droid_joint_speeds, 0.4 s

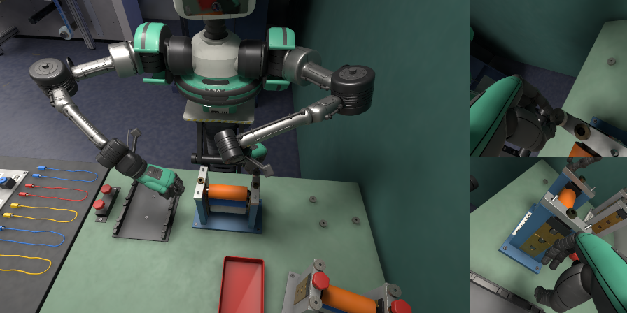R joints 93 63 -102 114 113 -53 -47, 387 -129 171, 0 -1 -100, 2 100 -1, 34, tips 15 22 124, 24 71 125, 6 71 125, -10 40 66, -21 39 60. L joints 109 33 -109 106 123 -109 -146, 332 141 235, -1 0 -100, 81 -58 -1, 3, tips 11 -37 122, 15 -63 124, 7 -45 62, -10 -43 55, -22 -42 51. Torso joints 362. Base. Camera 775 98 849, -62 -3 -78, -6 100 1

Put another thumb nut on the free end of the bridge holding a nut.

[0.00, 0.01, 0.00, 0.01, 0.00, 0.00, 0.00, 0.64, 0.000, 0.000, 0.000, 0.000, 0.000, 0.000, 0.000, 0.000, 0.000, 0.000, 0.000, 0.000, 0.000, 0.000, 0.000, 0.03, 0.00, 0.04, -0.01, 0.04, -0.04, 0.02, 0.84, -0.001, 0.045, 0.009, -0.003, -0.037, 0.006, 0.000, 0.001, 0.014, 0.000, 0.007, 0.007, 0.000, 0.000, 0.000, 0.000, 0.000, 0.000, 0.000]
